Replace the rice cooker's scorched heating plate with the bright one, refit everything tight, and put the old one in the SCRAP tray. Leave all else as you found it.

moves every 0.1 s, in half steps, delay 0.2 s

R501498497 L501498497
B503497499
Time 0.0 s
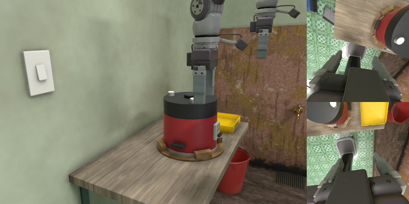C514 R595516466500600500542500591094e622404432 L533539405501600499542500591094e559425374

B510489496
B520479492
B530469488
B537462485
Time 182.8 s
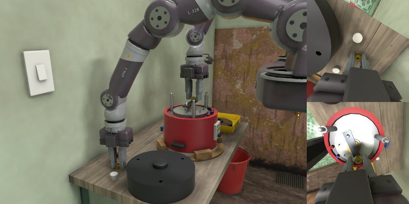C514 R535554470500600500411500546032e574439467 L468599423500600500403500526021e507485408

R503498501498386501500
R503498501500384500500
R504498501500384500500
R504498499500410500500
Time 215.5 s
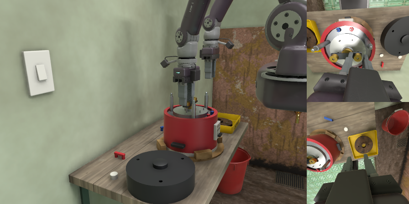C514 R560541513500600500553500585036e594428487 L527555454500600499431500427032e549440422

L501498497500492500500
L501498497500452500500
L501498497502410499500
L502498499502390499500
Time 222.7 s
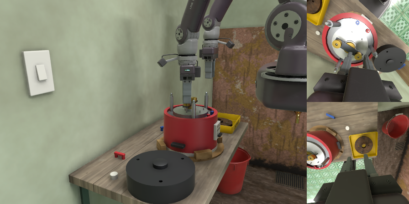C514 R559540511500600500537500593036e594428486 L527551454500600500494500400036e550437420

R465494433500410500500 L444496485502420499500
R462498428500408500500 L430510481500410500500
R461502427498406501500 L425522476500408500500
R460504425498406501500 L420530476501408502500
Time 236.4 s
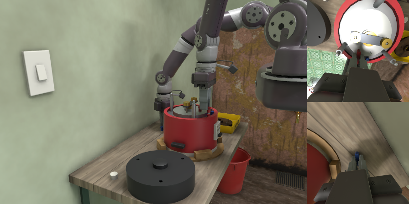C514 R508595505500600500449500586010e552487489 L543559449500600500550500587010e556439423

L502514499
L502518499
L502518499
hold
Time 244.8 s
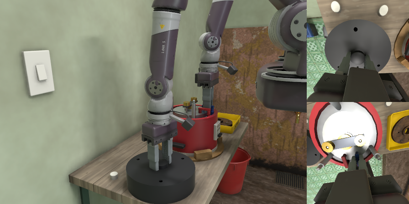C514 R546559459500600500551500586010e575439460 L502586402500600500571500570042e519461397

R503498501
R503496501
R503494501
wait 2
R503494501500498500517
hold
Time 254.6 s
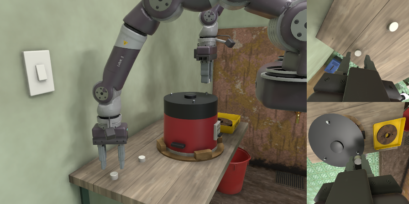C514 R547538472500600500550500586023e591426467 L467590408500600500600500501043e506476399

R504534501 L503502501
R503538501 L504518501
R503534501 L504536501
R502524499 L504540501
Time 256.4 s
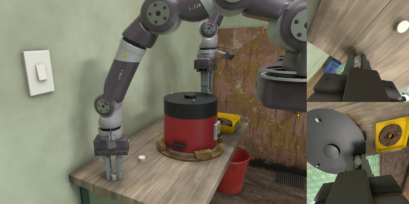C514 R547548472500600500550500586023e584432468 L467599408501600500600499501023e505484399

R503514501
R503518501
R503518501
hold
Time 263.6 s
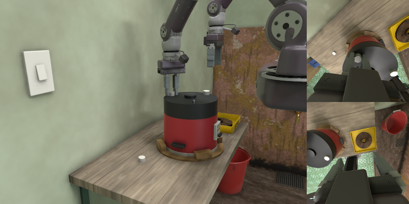C514 R563527508499600500550500586094e604422479 L515550471500600500597500526023e544445430

hold
hold
L499494496500500500519
hold
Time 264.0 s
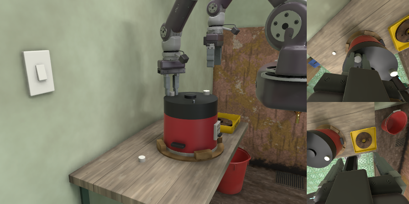C514 R563527509499600500550500586094e604421479 L515550471500600500597500526023e544445429

L501496497
hold
L501488497
L501468496500498500500
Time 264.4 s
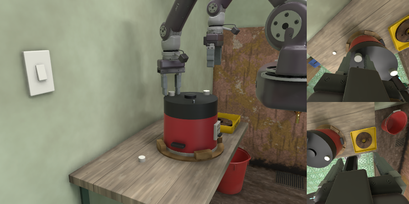C514 R563527508499600500550500586094e604421479 L515550471500600500597500526042e544445429

L492462484500492500500
L477474463500482500500
L458492438500476500500
L441506416500472500500
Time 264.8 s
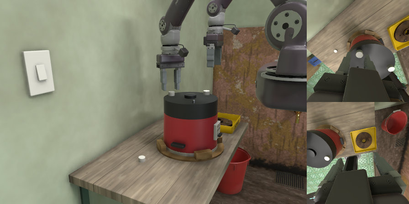C514 R563527508499600500550501586094e604421479 L512544468500600500595500532042e544441426

L432520402500474500500
L428534397500480500500
L432554402499488503500
L439572411
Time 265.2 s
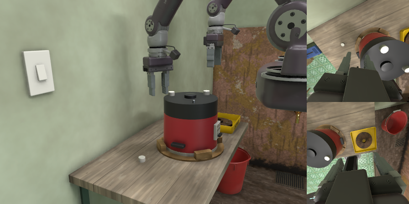C514 R563527508499600500550501586094e604421479 L498548450501600501587499549042e536441417

L451590428
L464606449
L479618469
L493622485
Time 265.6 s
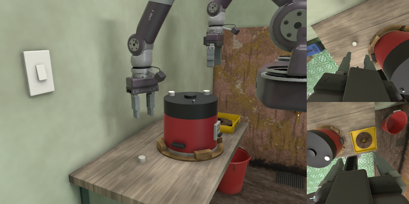C514 R563527508499600500550500586094e604421479 L487566435501600500586499551042e523453413

L501606496
L504580499501500502500
L502546499
L502520499
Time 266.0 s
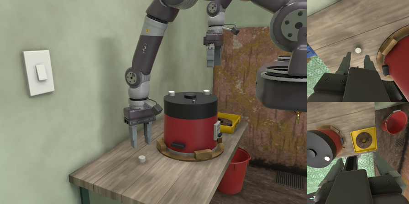C514 R563527508499600500550500586094e604421479 L486588433501600500586500551042e516470416

hold
hold
hold
hold
L503518501
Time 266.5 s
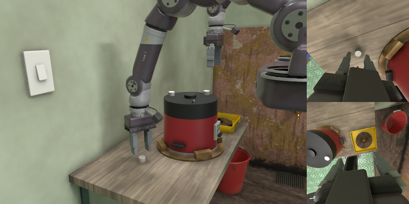C514 R563527508499600500550500586094e604421479 L486591433500600500586500550042e516472416

L503538501
L503542501
L502532499
L502516499
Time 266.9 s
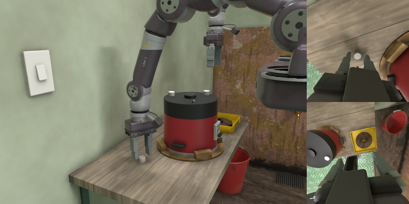C514 R563527508499600500550500586094e604421479 L487597433500600500586500550042e515477417

L502504499
hold
L502498499500500500460
L501498497500500500460
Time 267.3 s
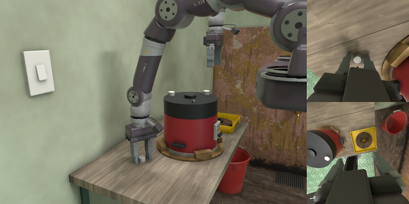C514 R563527508499600500550500586094e604421479 L487599433500600500586500550042e514479417

L501498497500500500460
L502498499500500500490
L502498499500500500490
L502498499500500500490
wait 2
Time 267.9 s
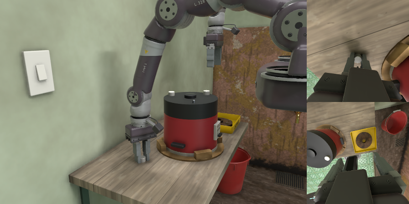C514 R563527508499600500550500586094e604421479 L487599433500600500586500550023e514479417

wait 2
L502476499
L502450499500498500500
L506420500500496500500
L511398501500494500500
L520382502499492498500
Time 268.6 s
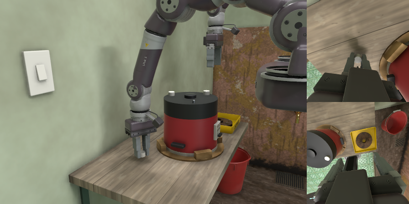C514 R563527508500600500550500586094e604421479 L487590433500600500586500552023e516471416

L531376505499488498500
L542378507499486498500
L554384510499484498500
L570394513499480498500
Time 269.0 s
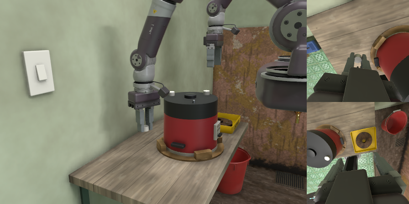C514 R563527508500600500550500586094e604421479 L492565434499600501581500558023e527450413

L583402517499476498500
L597416519499474498500
L606432520501472496500
L606454520501470496500
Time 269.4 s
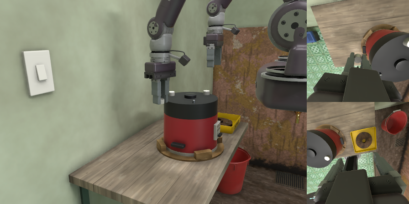C514 R563527508500600500550500586094e604422479 L509545438498600500571501571023e544433409

L599472520501470496500
L579492516501474497500
L554502510501478497500
L528504503
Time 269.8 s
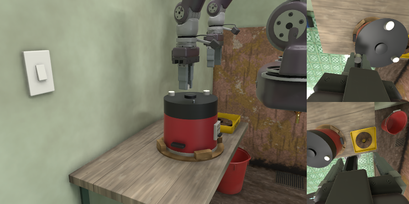C514 R563527508500600500550500586094e604422479 L528538441499600500555500584023e557427407

L511502501499496498500
hold
hold
L504518499
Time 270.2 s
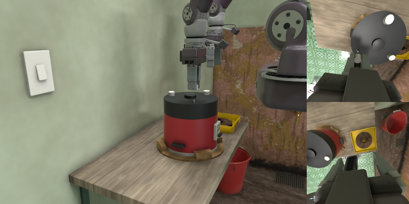C514 R563527508499600500550500586094e604422479 L532539442500600500550500587023e558427407

L504536499500498500500
L502542499
L500534500
L501524497
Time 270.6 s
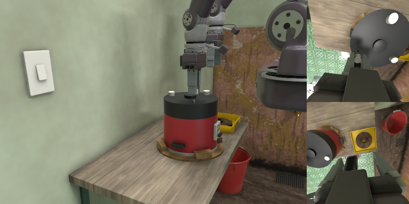C514 R563527508499600500550500586094e604422479 L532545442500600500549500587023e555430411

L501516497
L501508497
hold
hold
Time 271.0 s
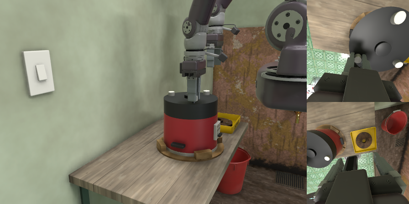C514 R563527508499600500550500586094e604422479 L532549442500600500549500587023e554432413

hold
L504502499
L502508499
L504512499
L504512499
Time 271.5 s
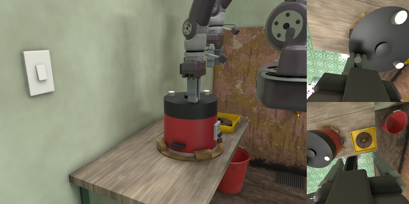C514 R563527508499600500550500586094e604422479 L532550442500600500549500587023e553433413

L504514499
L503518497
L503520497
L504516499
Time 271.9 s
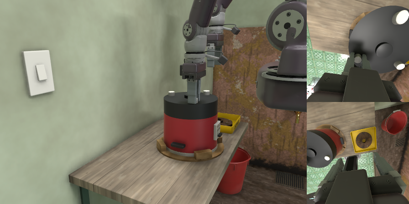C514 R563527508499600500550500586094e604421479 L532551442500600500549500587023e553433414

L504510499
L504504499
L504502499
hold
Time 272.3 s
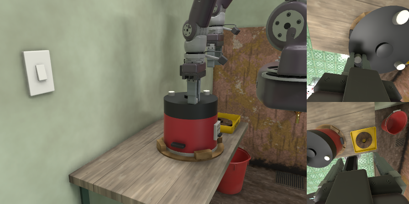C514 R563527508499600500550500586094e604422479 L532551442500600500549500587023e553433414

hold
L504498499
L504494499
hold
hold
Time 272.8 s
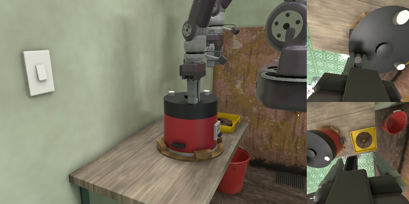C514 R563527508500600500550500586094e604422479 L532551442500600500549500587023e553433414

hold
hold
L504494499500500500519
hold
hold
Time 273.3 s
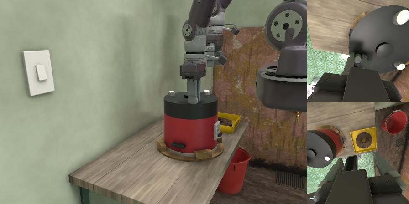C514 R563527508499600500550500586094e604421479 L532551442500600500549500587023e553433414

hold
L499496498
L499482498
L499464496500500500509
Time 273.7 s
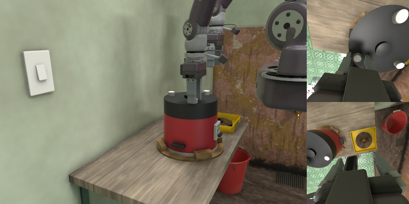C514 R563527508499600500550500586094e604421479 L532550442500600500549500587042e553433413

L491450484
L481446466501500502512
L465446444
L448448426500500500513
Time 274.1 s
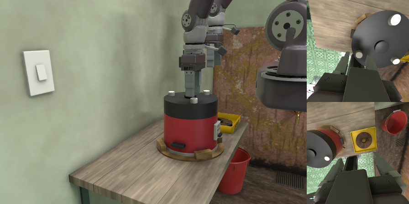C514 R563527508499600500550501586094e604422479 L530541439500600500549500587063e557427407

L440454413
L436458409498500501510
L441466416
L450476426496500501508
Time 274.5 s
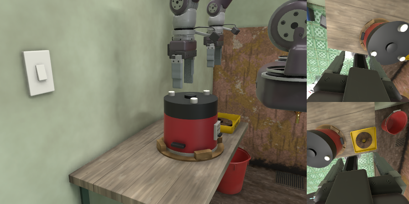C514 R563527508499600500550500586094e604422479 L518531423500600501549499587086e557423395

L462488443
L474498460
L486502477
hold
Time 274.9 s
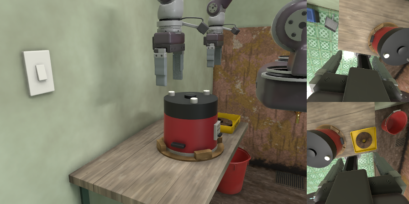C514 R563527508499600500550500586094e604422479 L509528411500600501549499587094e555422391

hold
hold
L502498499
hold
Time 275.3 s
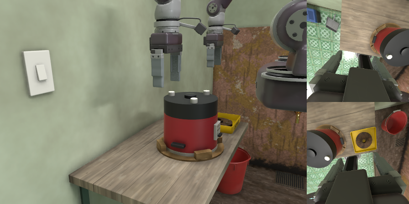C514 R563527508499600500550500586094e604422479 L508528410500600500549500587094e555423391

hold
hold
hold
hold
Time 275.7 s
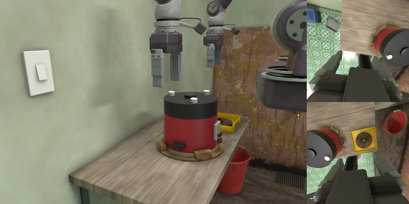C514 R563527508499600500550500586094e604422479 L508528410500600500549500587094e555423391

hold
hold
hold
hold
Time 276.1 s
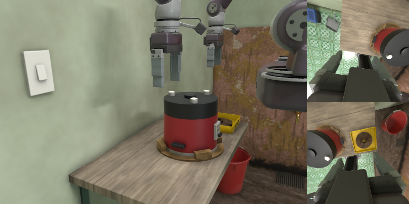C514 R563527508499600500550500586094e604422479 L508528410500600500549500587094e555423391

done
